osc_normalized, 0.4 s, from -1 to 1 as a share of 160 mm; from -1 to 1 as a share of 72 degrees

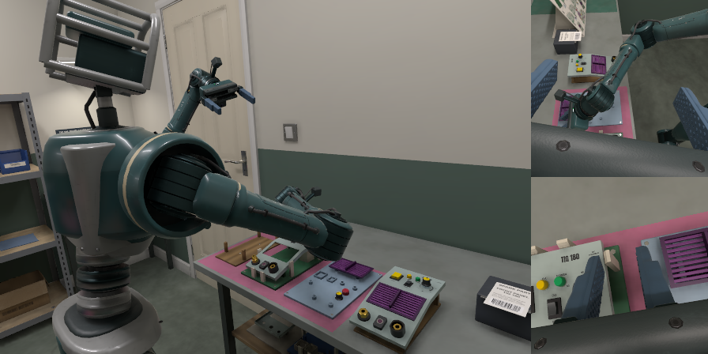R 600 -92 110, 67 0 -74, 1 -100 0, 32. L 423 65 541, -7 -90 -43, -97 17 -19, 110. Base. Camera -222 -725 547, 67 71 -22, 71 -70 -7

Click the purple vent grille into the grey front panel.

[0.062, -0.509, -0.014, -0.002, 0.034, 0.000, 0.43, 0.000, 0.000, 0.000, 0.000, 0.000, 0.000, -1.00, 0.000, 0.000, 0.000]
